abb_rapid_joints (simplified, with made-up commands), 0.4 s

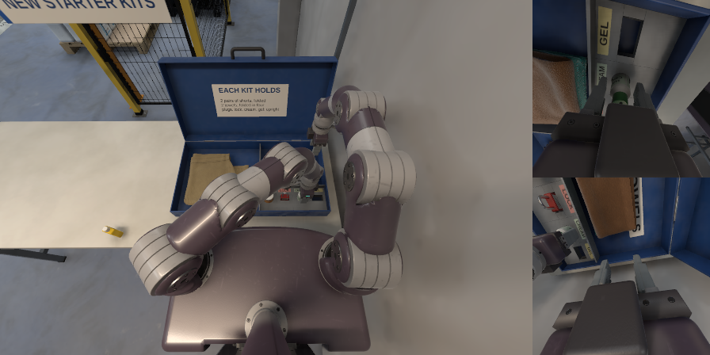R joints 2 48 34 57 0 41 -92, 544 -209 1006, -1 0 -100, 100 0 -1, 42. L joints -48 81 8 61 0 29 -42, 385 -167 867, 1 0 -100, -100 1 -1, 50. Torso joints 896. Base. Head 0 62. Camera 8 -2 1753, 47 0 -88, 0 -100 0
T_ROB_R: MoveAbsJ [2.1,48.2,33.9,57.0,-0.4,41.3,-91.9], v10, fine, tool0;
T_ROB_R: g_MoveTo 42.4;
T_ROB_L: MoveAbsJ [-47.8,81.1,8.4,61.4,-0.4,28.7,-42.1], v10, fine, tool0;
T_ROB_L: g_MoveTo 49.8;
Set_torso [896.1];
Set_base [0.0,0.0,0.0];
Set_head [-0.1,62.1];

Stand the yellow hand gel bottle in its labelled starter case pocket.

T_ROB_L: MoveAbsJ [-47.8,78.2,8.9,63.7,-0.4,28.7,-42.1], v40, fine, tool0;
Set_base [0.0,-0.1,0.0];
